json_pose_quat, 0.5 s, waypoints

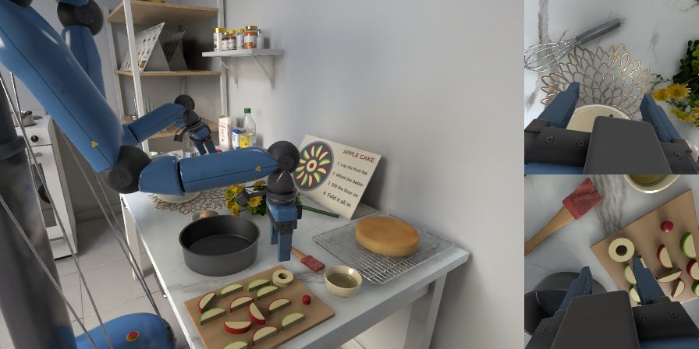R 556 -235 89, -1 0 -100, 0 -100 0, 62. L 421 376 156, 35 16 -92, 43 -90 0, 94. Base. Camera 381 -851 502, 20 92 -34, 98 -21 0
{"right": {"position": [0.556, -0.235, 0.089], "rotation": [0.002, -1.000, 0.000, 0.003], "gripper": 0.062}, "left": {"position": [0.421, 0.376, 0.156], "rotation": [0.042, -0.956, -0.218, -0.194], "gripper": 0.094}, "base": [0.000, 0.000, 0.000]}

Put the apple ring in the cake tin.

{"right": {"position": [0.560, -0.256, 0.080], "rotation": [-0.001, -1.000, 0.000, -0.001]}, "left": {"position": [0.421, 0.377, 0.156], "rotation": [0.042, -0.956, -0.218, -0.193]}}
